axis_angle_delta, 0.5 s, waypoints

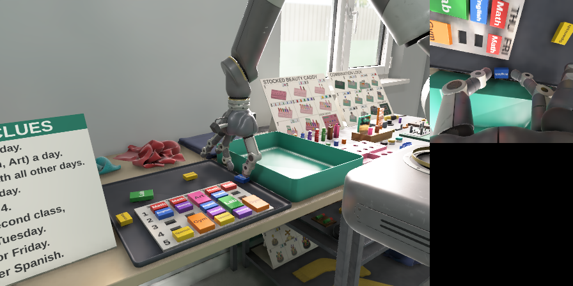R 554 45 63, 4 0 -100, 99 10 4, 41, tips 0 -33 176, 30 124 157, 0 31 178, -30 122 160. Base. Camera -83 562 387, 79 -54 -29, -57 -82 -3

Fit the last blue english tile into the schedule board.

position: 0.4 -1.2 -0.6; rotation: 0.02 0.04 1.00 2.2; gripper: 4.2; thumb: 0.0 0.0 0.0; index: 0.0 0.0 0.0; middle: 0.0 0.0 0.0; ring: 0.0 0.3 -0.3
base: 0.0 0.0 0.0
